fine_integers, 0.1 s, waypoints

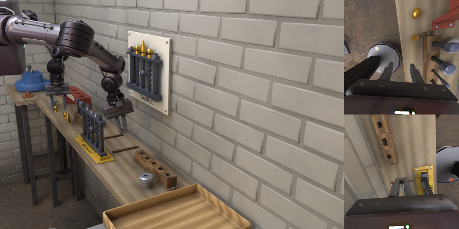R 479 -195 957, 20 6 -98, -98 -3 -20, 11. L 268 280 931, 0 0 -100, 100 -4 0, 46. Base. Camera 159 -1477 1458, 37 88 -31, 93 -38 3
47890,-19488,95665,-21236,20586,-1481,1100,26828,27993,93122,-22678,-21691,-6,4591,0,0,0

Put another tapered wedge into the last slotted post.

40125,-20434,101789,-15847,26155,-221,0,25861,37528,90285,-16414,-26733,52,4591,12,-31,0
